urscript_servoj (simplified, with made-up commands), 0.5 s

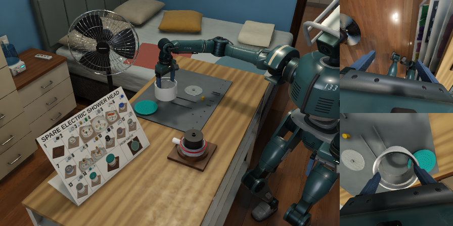R joints 71 79 -57 69 -99 102 -113, 408 -613 938, 0 -1 -100, 98 20 0, 91. L joints 135 52 -123 102 -64 90 -125, 436 276 1037, 0 0 -100, 22 -98 0, 110. Torso joints 326. Base. Camera 1212 490 1802, -48 -63 -61, -80 60 0
right: servoj([1.2314, 1.3822, -0.9869, 1.2113, -1.7348, 1.7790, -1.9803])
right: rq_move(45)
left: servoj([2.3612, 0.9130, -2.1438, 1.7879, -1.1150, 1.5633, -2.1828])
left: rq_move(0)
set_torso([0.326])
set_base([0.000, 0.000, 0.0000])

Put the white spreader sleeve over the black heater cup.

right: servoj([1.3341, 1.3008, -1.0390, 1.4260, -1.6908, 1.8556, -2.1267])
right: rq_move(24)
left: servoj([2.3618, 0.9139, -2.1437, 1.7884, -1.1149, 1.5635, -2.1830])
